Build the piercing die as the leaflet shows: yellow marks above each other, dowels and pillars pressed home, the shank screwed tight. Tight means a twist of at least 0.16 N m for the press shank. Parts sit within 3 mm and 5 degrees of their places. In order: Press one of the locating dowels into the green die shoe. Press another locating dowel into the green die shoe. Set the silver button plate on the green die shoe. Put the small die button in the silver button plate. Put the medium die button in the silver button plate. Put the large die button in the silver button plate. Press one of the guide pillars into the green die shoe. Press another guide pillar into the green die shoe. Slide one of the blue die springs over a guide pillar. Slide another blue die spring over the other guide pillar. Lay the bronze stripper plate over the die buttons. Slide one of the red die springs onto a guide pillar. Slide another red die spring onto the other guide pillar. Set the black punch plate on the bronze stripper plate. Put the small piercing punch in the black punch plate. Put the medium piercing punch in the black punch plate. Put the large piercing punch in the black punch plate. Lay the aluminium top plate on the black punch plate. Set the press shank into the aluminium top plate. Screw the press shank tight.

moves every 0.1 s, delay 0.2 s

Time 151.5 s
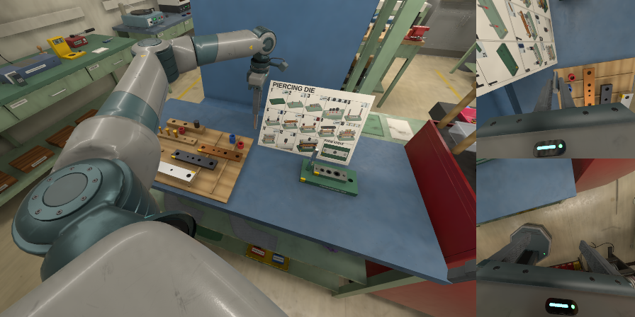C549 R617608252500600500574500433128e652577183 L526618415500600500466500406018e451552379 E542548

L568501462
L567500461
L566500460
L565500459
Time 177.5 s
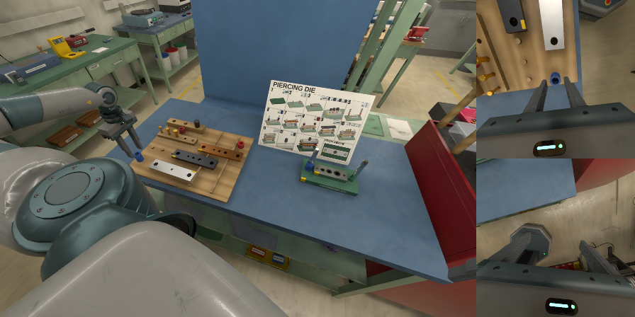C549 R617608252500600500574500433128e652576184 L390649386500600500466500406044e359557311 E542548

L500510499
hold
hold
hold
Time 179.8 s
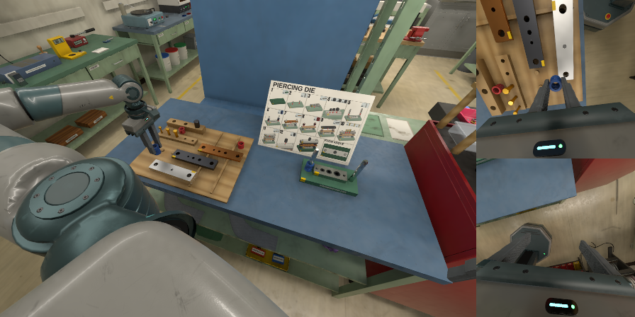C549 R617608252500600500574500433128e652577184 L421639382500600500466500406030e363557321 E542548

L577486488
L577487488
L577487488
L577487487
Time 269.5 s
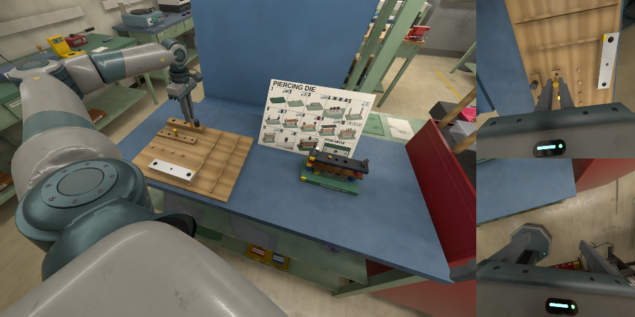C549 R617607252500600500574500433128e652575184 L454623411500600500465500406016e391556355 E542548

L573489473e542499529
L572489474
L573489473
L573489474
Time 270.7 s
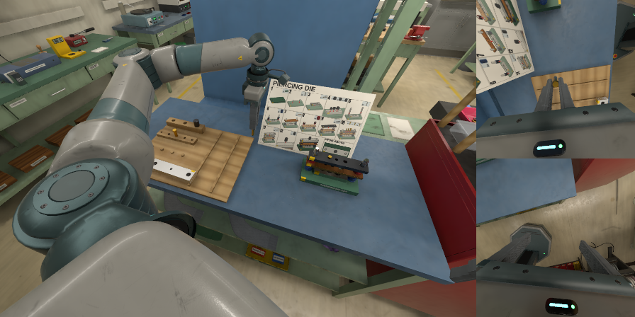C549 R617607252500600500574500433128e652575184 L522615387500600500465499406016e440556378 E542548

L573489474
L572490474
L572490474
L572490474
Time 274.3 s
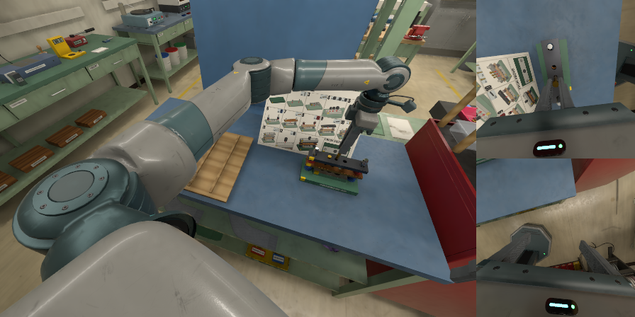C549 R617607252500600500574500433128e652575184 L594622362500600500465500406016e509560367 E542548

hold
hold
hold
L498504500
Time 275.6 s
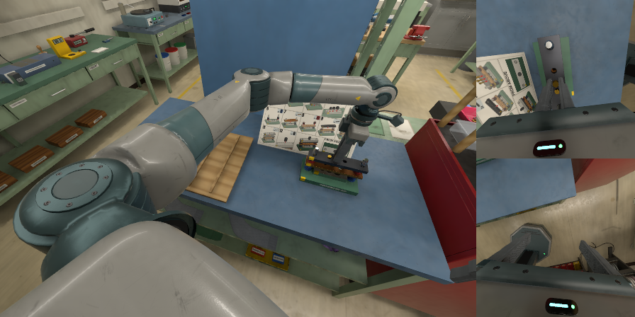C549 R617607252500600500574500433128e651575184 L594633362500600500465500406016e508566366 E542548

L498500500500500500518
hold
hold
hold
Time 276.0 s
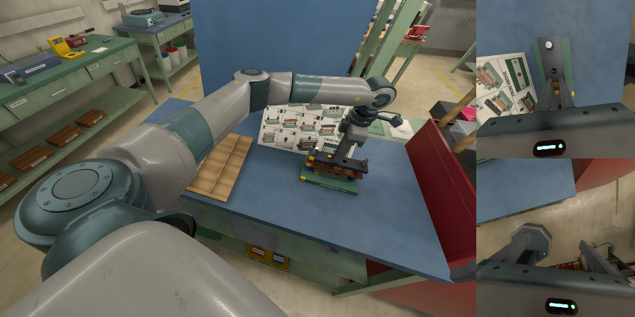C549 R617607252500600500574500433128e652575184 L594634362500600500465500406034e508566366 E542548

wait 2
L499493499
L498485500
L494471501
L486462504
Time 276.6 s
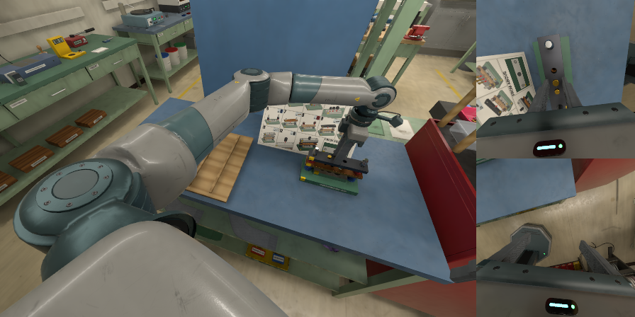C549 R617607252500600500574500433128e652575184 L594632362500600500465500406034e508565366 E542548

L471462509
L456469514
L442480519e446487522
L432490522e439495522
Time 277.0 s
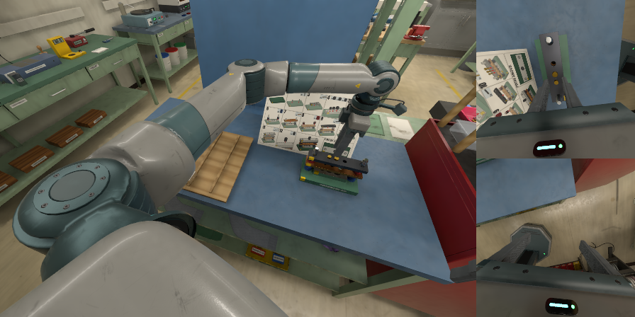C549 R617607252500600500574500433128e651575184 L587622365500600500465500406034e502560370 E542548

L426497523e433499520
L424501524e429503517
L424504524e429504513
L424505524e429505509
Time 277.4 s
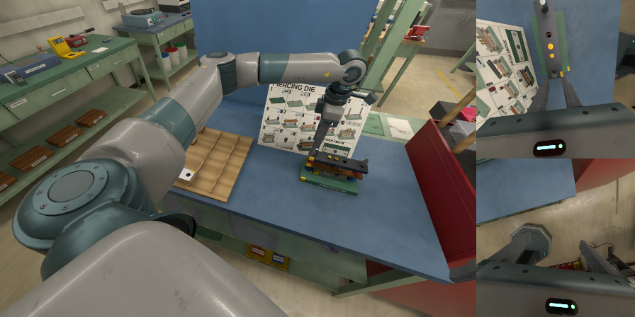C549 R617608252500600500574500433128e652576183 L567620372501600500465500406034e481559377 E542548

L424505524e427504505
L424505525e429503501
L423505525e428502497
L424505524e431499494
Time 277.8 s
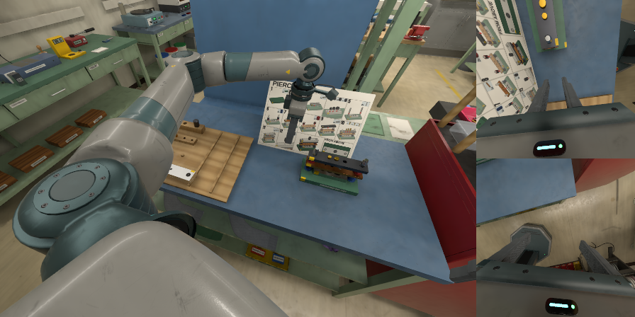C549 R617607252500600500574500433128e652575184 L544622380501600500465500406034e458559379 E542548

L424505524
L424505524
L424504524
L424504524
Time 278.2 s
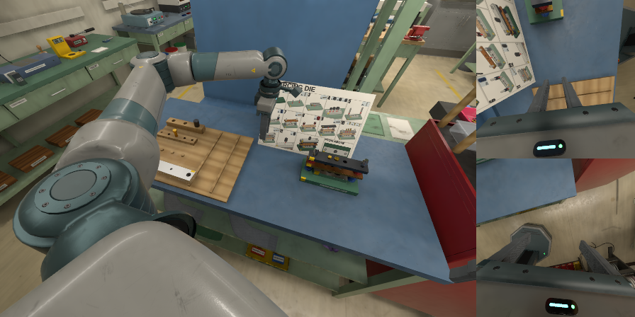C549 R617607252500600500574500433128e652575184 L521623388500600500465500406034e436559377 E542548

L424505524
L425504524
L425504524
L425504524
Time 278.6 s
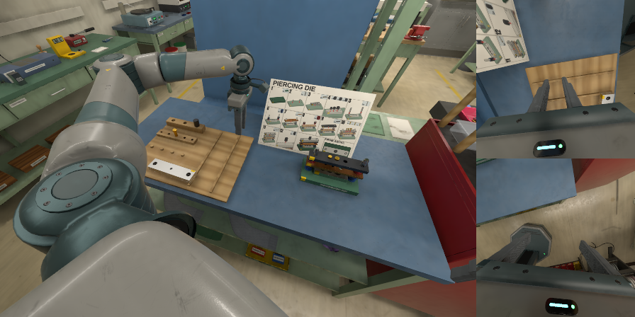C549 R617606252500600500574500433128e652575184 L498625396501600500465500406034e416559370 E542548

L425505524
L425504524
L424504523
L424504523
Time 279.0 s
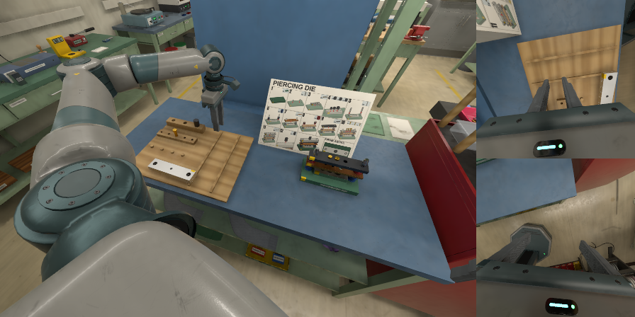C549 R617606252500600500574500433128e652575184 L475626404500600499465500406034e400558362 E542548

L425504524
L425505524
L427505523
L430507522
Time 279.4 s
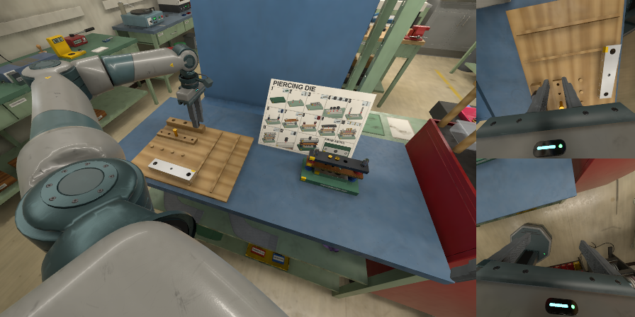C549 R617606252500600500574500433128e652575184 L452628412501600499465499406034e389556354 E542548

L438510519
L447515516
L460521512
L471525508
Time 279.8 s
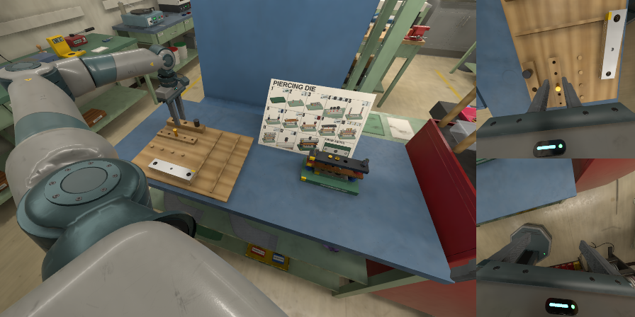C549 R617606252500600500574500433128e653575184 L432632418501600499465499406034e384555349 E542548

L482524505
L491519502
hold
L499505499
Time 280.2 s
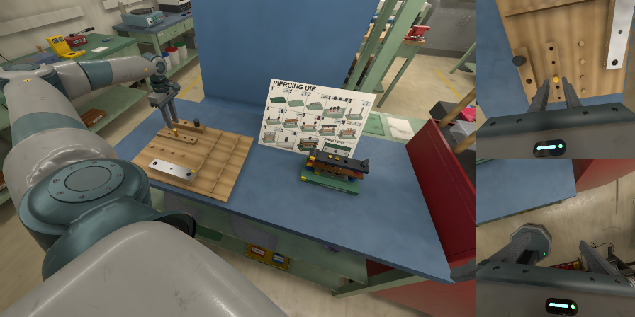C549 R617606252500600500574500433128e653575184 L425639421500600499465499406034e383555348 E542548

hold
hold
hold
hold
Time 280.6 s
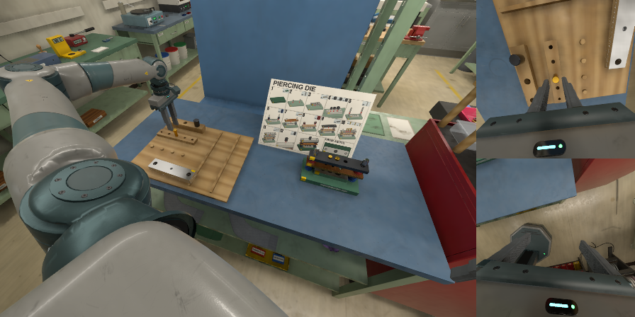C549 R617606252500600500574500433128e653575184 L424641421500600500465500406034e383556348 E542548

hold
L501498498
L502498497
hold
L501498498
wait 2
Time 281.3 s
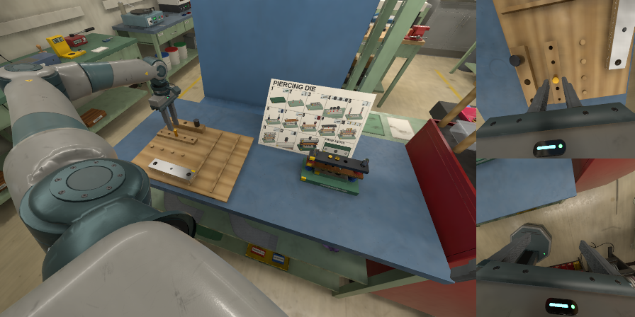C549 R617606252500600500574500433128e653575184 L425641421500600500465500406034e383555348 E542548

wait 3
L500502499
L500506499
L500513499
L500516498
L499515498
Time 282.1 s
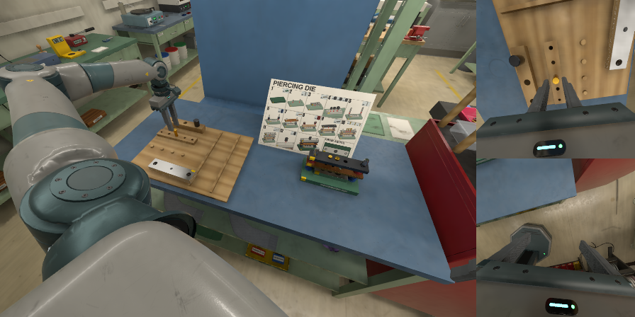C549 R617606252500600500574500433128e653575184 L425642421500600500465500406034e384556349 E542548

L500512498
hold
hold
L500500499
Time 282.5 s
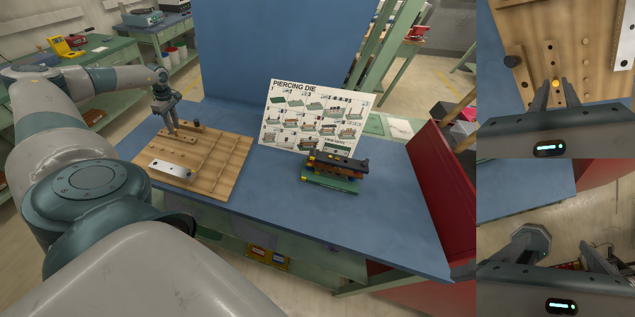C549 R617606252500600500574500433128e653575184 L425647421500600499465499406034e384556349 E542548

hold
hold
L500499499501500500467
hold
hold
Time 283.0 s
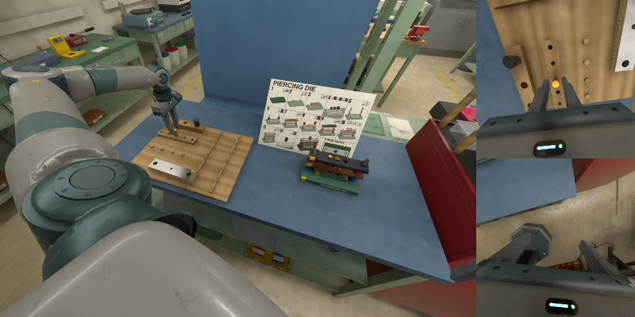C549 R617606252500600500574500433128e653575184 L425647421500600500465500406029e384557349 E542548

hold
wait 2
L500491498
L500483498
L502468498
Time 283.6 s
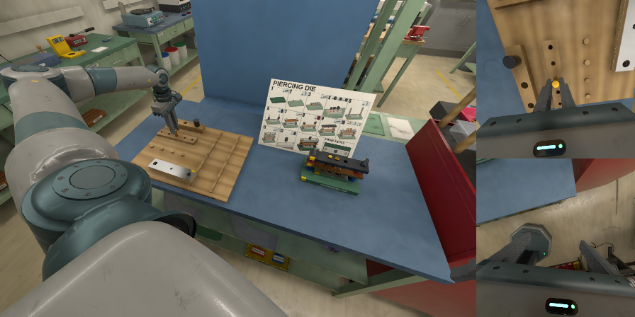C549 R617606252500600500574500433128e653575184 L425647421500600500465500406019e384556349 E542548

L507458496
L519454493
L532458488
L548466483
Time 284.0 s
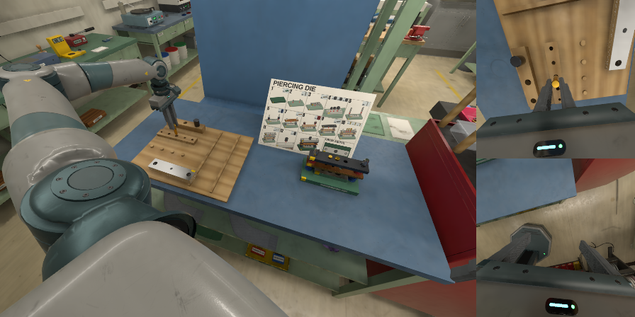C549 R617606252500600500574500433128e653575184 L428635420500600501465501406019e383555347 E542548

L561474478
L570481475
L573484474e525503524
Re500498499 L575486473e530502526
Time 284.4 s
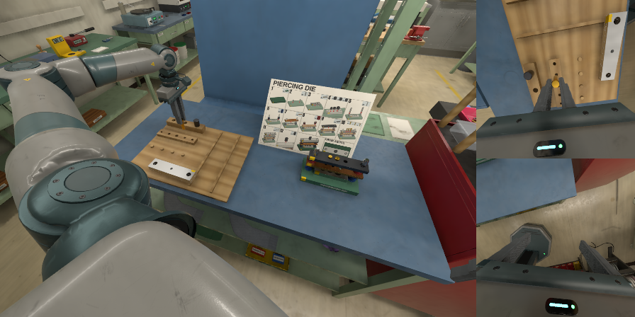C549 R617606252500600500574500433128e653575184 L443628414500600501465501406019e386555351 E542548

L575486473e534501528
L575487473
L575486473
L574487473
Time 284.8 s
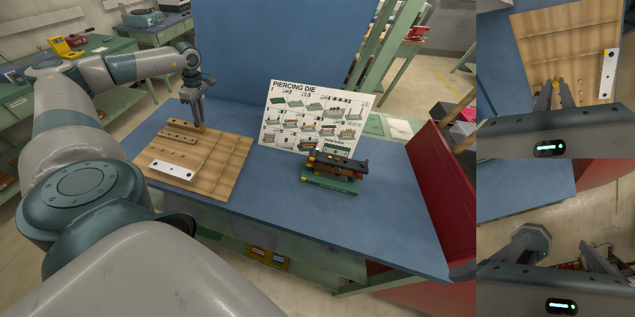C549 R617607252500600500574500433128e652575184 L466625407500600501465501406019e395557358 E542548

L575487473
L575487472e553500529
L575487472
L574487473
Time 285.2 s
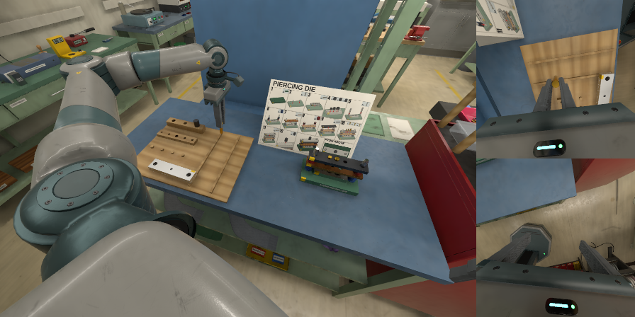C549 R617607252500600500574500433128e652575184 L489621399500600501465500406019e410558367 E542548

L574487473
L575487473
L575487473
L575487473
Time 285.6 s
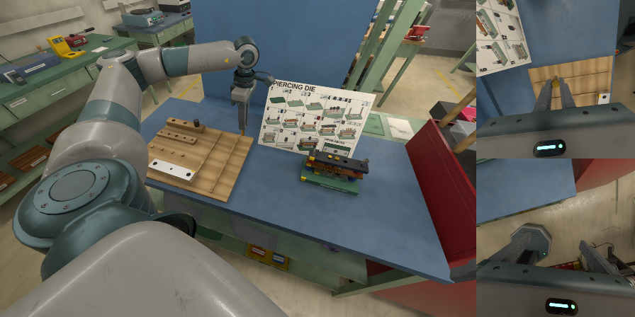C549 R617607252500600500574500433128e652575184 L512617391500600500465500406019e428557375 E542548

L575487473e574494512
L575487473
L574487473
L574487473
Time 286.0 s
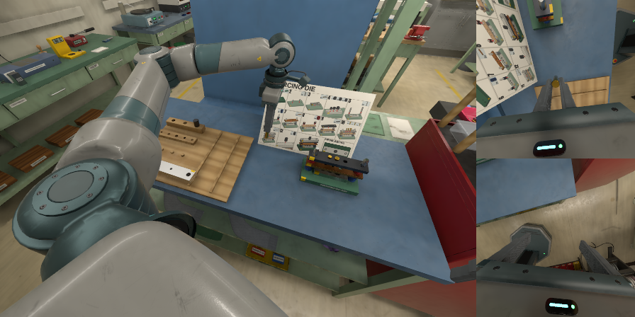C549 R617606252500600500574500433128e652575184 L535613383499600500465500406019e450555379 E542548

L574487473
L574487473500500499500
L574487473
L574489473
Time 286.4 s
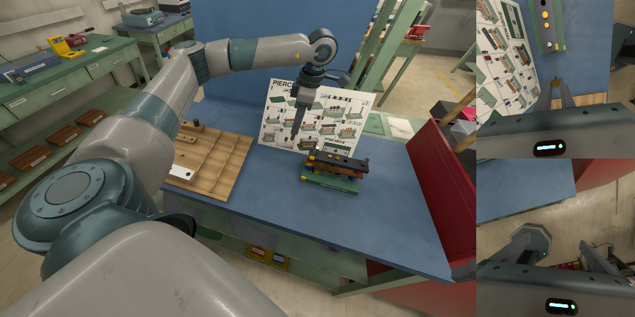C549 R617606252500600500574500433128e652574184 L558609375499600500465500406019e474553378 E542548

L574490474
L572495475
L568501476
L559510479
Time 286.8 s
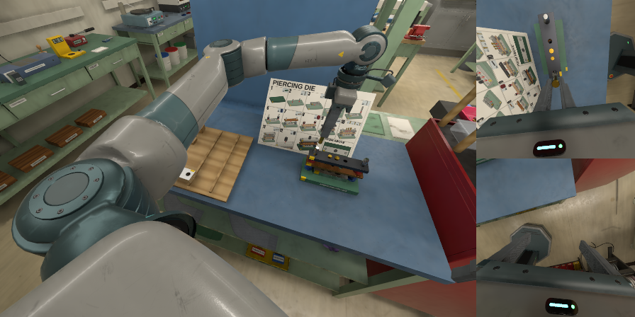C549 R617606252500600500574500433128e652574184 L581607367499600499465499406019e497551372 E542548

L549518482
L535527487
L524532491
L512530495
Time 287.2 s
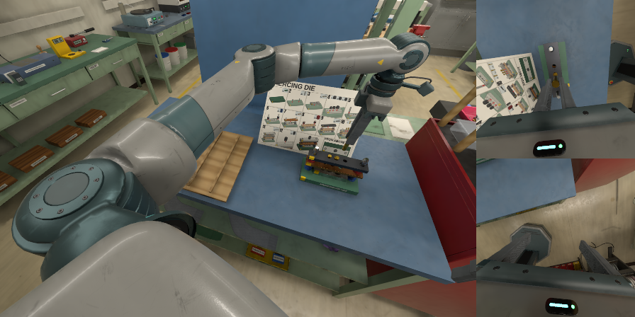C549 R617606252500600500574500433128e651574184 L598611361499600500465500406019e513552364 E542548

L505523498
L501513499
hold
hold
